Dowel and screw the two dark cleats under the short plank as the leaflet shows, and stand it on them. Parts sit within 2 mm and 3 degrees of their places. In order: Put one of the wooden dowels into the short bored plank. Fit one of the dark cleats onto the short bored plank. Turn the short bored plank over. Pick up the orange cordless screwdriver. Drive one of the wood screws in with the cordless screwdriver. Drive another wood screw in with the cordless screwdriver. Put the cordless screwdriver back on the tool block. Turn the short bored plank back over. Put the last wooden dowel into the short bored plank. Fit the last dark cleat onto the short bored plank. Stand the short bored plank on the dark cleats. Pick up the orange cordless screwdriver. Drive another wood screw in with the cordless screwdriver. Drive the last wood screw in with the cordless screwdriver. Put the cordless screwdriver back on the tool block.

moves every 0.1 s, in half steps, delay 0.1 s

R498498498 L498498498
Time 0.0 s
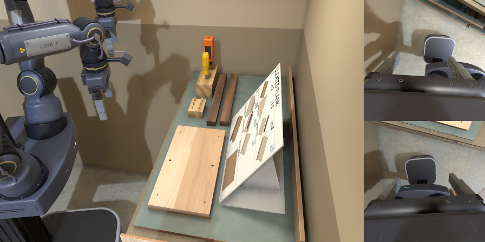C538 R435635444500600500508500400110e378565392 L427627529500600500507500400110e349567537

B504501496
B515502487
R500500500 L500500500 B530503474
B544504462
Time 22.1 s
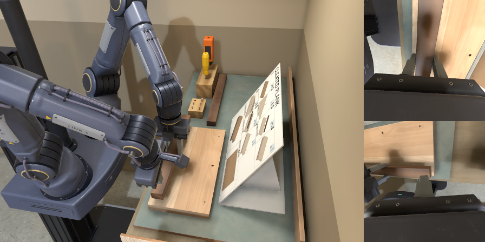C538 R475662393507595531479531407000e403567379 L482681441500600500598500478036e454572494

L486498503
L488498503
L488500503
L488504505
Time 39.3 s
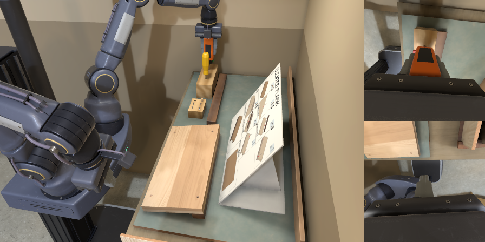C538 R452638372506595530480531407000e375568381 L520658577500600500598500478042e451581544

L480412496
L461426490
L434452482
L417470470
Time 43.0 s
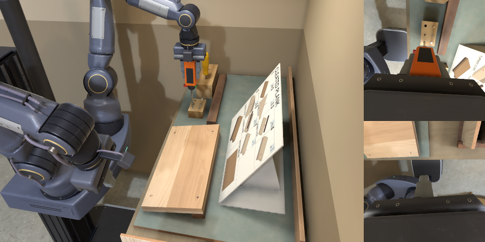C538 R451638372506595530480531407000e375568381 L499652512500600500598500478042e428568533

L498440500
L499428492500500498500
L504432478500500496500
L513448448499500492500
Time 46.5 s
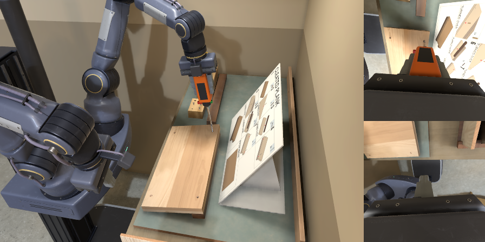C538 R451638372506595530480531407000e375568381 L510644472517599497596483480042e445571527

L498500500
L500506500
L500510500
L500512500
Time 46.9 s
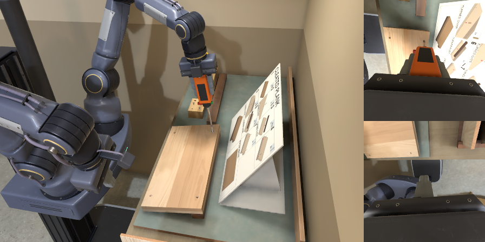C538 R451638371506595530480531407000e375568381 L510645471517599497596483480042e445571527

L500512502
L500510502
L500510502
L500512502
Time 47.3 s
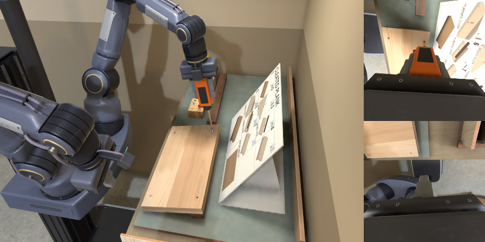C538 R451638371506595530480531407000e375568381 L511647471517599497596483480042e446571527

L502518502
L502520502
L502522504
L502522504
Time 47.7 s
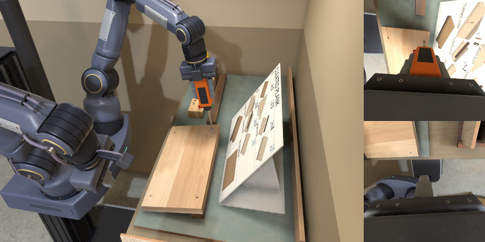C538 R451638371506595530480531407000e375568381 L511647471517598497596482480042e447571526

L504524504
hold
hold
L504524504
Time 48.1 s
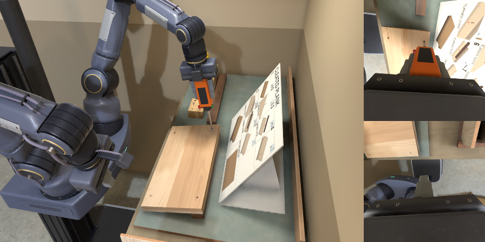C538 R451638371506595530480531407000e375568381 L511648471517598497596483480042e447571526

hold
hold
L504522504
hold
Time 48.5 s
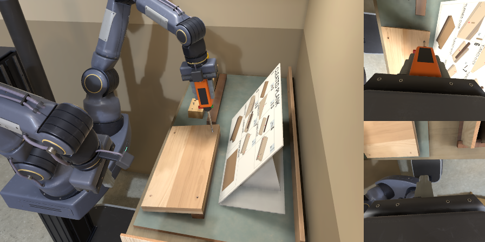C538 R451638371506595530480531407000e375568381 L511648471517599497596483480042e447571526

hold
hold
hold
hold
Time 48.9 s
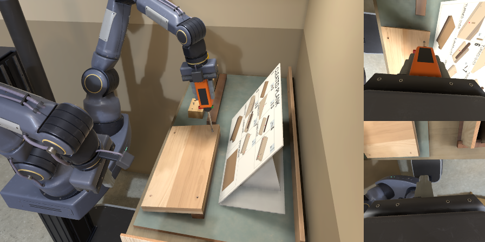C538 R451638371506595530480531407000e375568381 L511649471517599497597483480042e447571526

L502520504
L504522504
L504524504
hold
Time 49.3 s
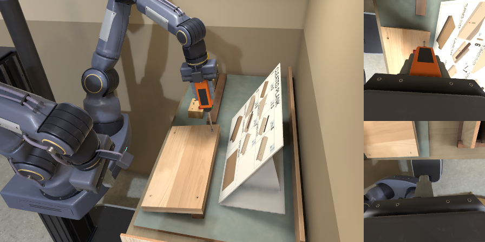C538 R451638371506595530480531407000e375568381 L511649471517599497597483480042e447571526

L504524502
hold
L504524504
L504524504
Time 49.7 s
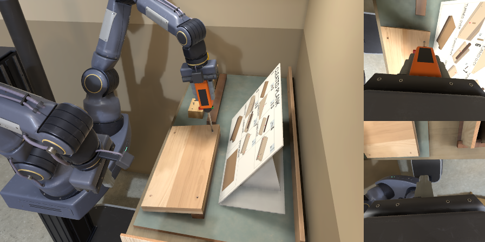C538 R451638371506595530480531407000e375568381 L511649471517599497597483481042e448571526

hold
L504524504
L504524504
hold
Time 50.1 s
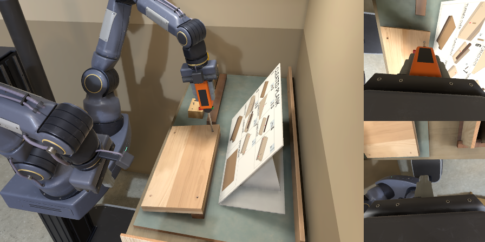C538 R451638371506595530480531407000e375568381 L511650471517599497597483481042e448571526

L504524502
L504524502
L504526504
hold
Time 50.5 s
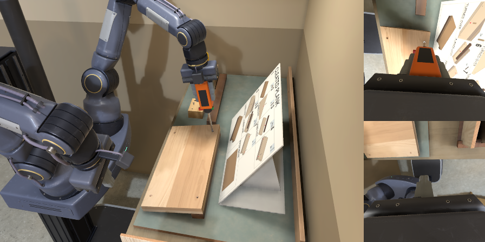C538 R451638371506595530480531407000e375568381 L511650471517599497597483481042e448572526

hold
hold
hold
L504524502
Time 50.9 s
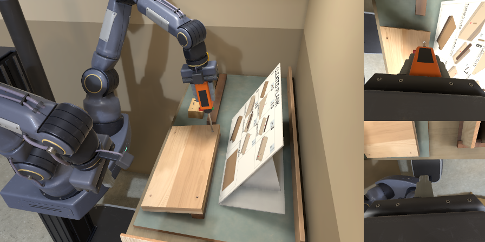C538 R451638371506595530480531407000e375568381 L511650471517599497597483481042e448572526

hold
L504524504
L504524504
L504524504
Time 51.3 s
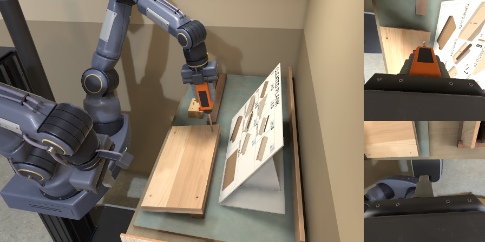C538 R451638371506595530480531407000e375568381 L511651471517599497597483481042e448572526

L504526504
hold
hold
L502516504
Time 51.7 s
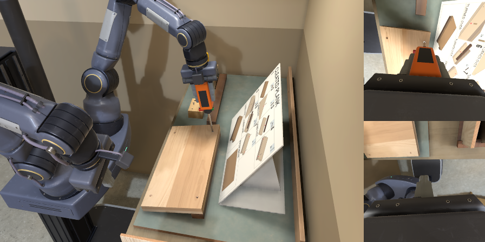C538 R451638371507595530480531407000e375568381 L511651471517598497597483482042e448572526

L498502504
L495480509
L488456519
L485452548504500504500
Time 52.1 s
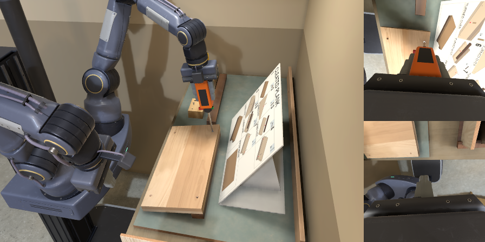C538 R451638371506595530480531407000e375568381 L511649472517599497596483480042e447571526

L483464576503500510500
L486486604503500514500
L488498620503502514500
L487504618503502514500
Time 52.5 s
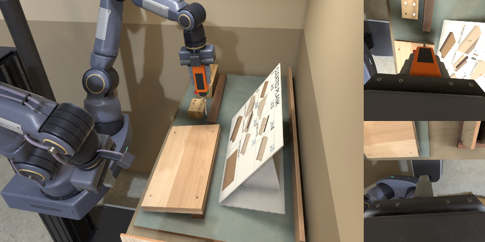C538 R451638372506595530480531407000e375568381 L508643489510600499597490479042e439569530

L489504610503500514500
L492508579503500510500
L493514551503500506500
L494514523
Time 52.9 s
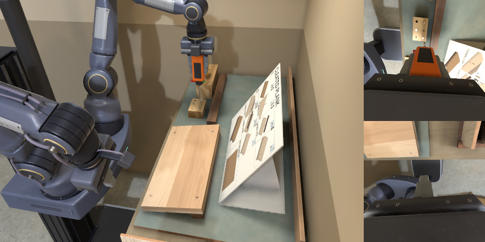C538 R451638372506595530480531407000e375568381 L506645509501600501598499478042e433569533

L497508506500500502500
L498502500
hold
hold
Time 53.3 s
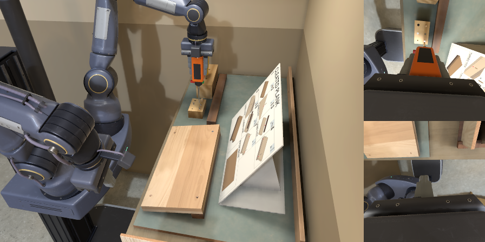C538 R451638372506595530480531407000e375568381 L506647510500600501598500478042e434569533

L498498500
hold
hold
L498498498
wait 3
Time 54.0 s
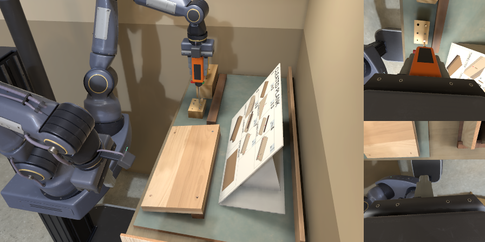C538 R451638372506595530480531407000e375568381 L506647510500600501598500478042e434569533

L498508500
L496518498
L496518500
L498512500
L498508500
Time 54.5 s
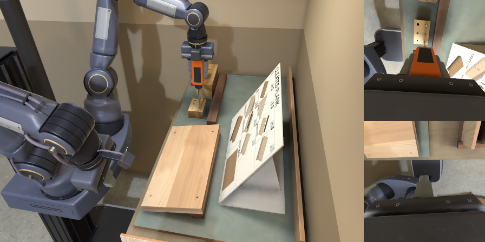C538 R451638372506595530480531407000e375568381 L506650510500600501598500478042e435569533

L498508500
L498508500
L496510502
hold
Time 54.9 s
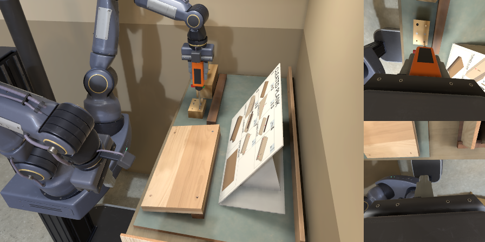C538 R451638372506595530480531407000e375568381 L506652510501600501598500478042e435569533

hold
L498508500
hold
hold
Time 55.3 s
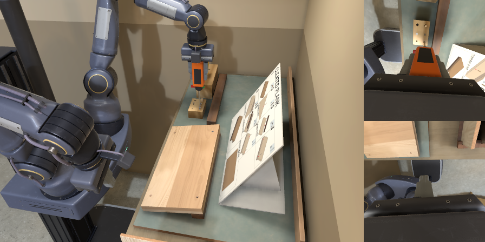C538 R451638372506595530480531407000e375568381 L506652510501600501598499478042e435569533

hold
L496500502
L498490500
L498468500
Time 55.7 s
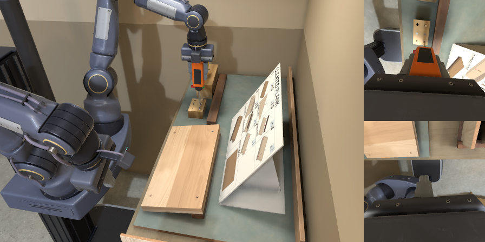C538 R451638372506595530480531407000e375568381 L506652510500600501598500478042e435570533

L498442498
L495430492500500498500
L494430480
L493450450500500498500
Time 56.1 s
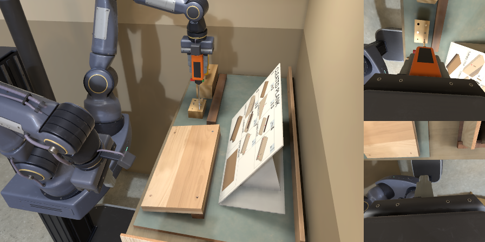C538 R451638372506595530480531407000e375568381 L506643509500600501598500478042e433569533

L490468423500500496500
L486484399499500494500
L483492391
L485496389498500496500
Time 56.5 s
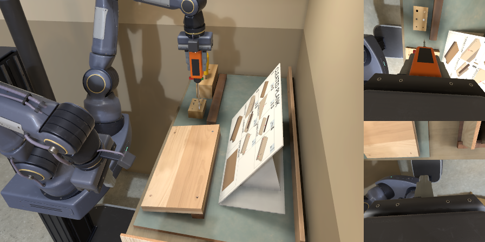C538 R451638372506595530480531407000e375568381 L504635495503600501598497478042e434569532

L485494385497500494500e544508480
L483494383497500492500
L483496387497500494500
L485496385497500494500
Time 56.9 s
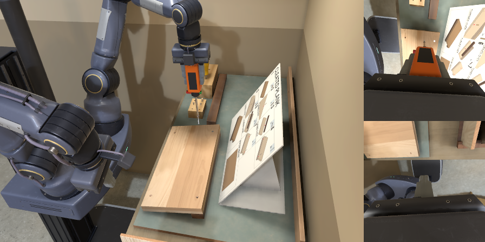C538 R451638372506595530480531407000e375568381 L502635471507600500597494479042e443570527

L485496389497500494500
L485494385497500494500
L485494389497500494500
L485494387497500494500
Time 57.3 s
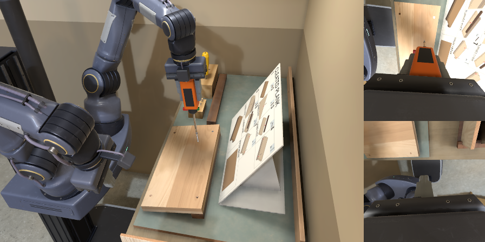C538 R451638371506595530480531407000e375568381 L499635447510599499597490479042e453572515

L485494389497500494500e534518420
L485494389497500494500e532522413
L485496391497500494500e521524408
L484498397497500494500e511524410
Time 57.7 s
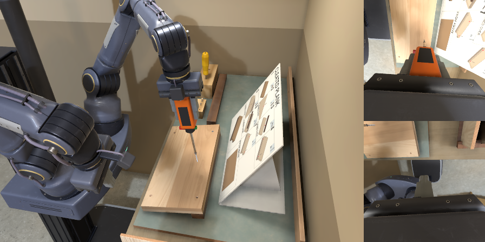C538 R451638371506595530480531407000e375568381 L496634423514599498597486479042e460575498

L485500409
L492506435500500496500
L496510458
L496508476
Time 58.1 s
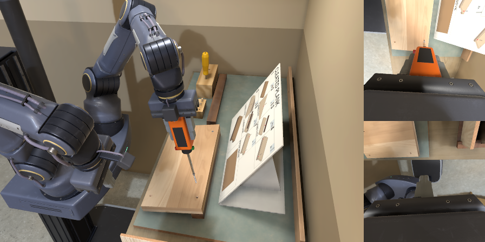C538 R451638371506595530480531407000e375568381 L493635404517599498596483479042e462580481

L497504488
L498500496
L498498502498500500500
L498498502
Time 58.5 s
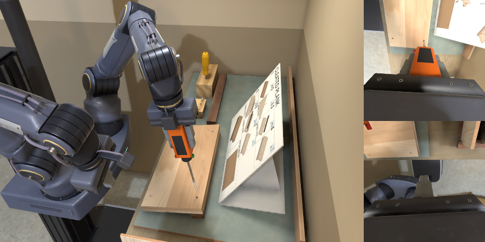C538 R451638371506595530480531407000e375568381 L493637400517598498596483479042e462582477

hold
hold
hold
L498496504
L499494506
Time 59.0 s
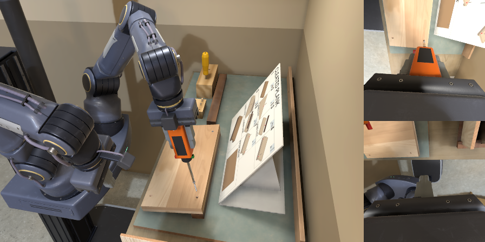C538 R451638371506595530480531407000e375568381 L493637400517598497596483479042e462582477

hold
hold
hold
L497506494
L497514488
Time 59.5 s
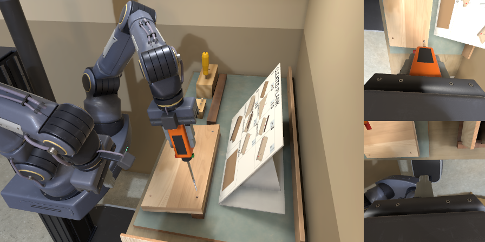C538 R451638371506595530480531407000e375568381 L493637400517598497596483479042e462582478

L497516490
L500512498
L500510502
L500508504
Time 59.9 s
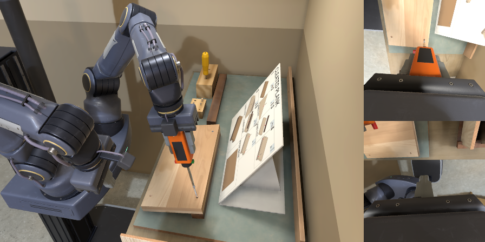C538 R451638371506595530480531407000e375568381 L493640398517598497596483479042e462583476

L500508502
L500506502
L500508502
L498508504
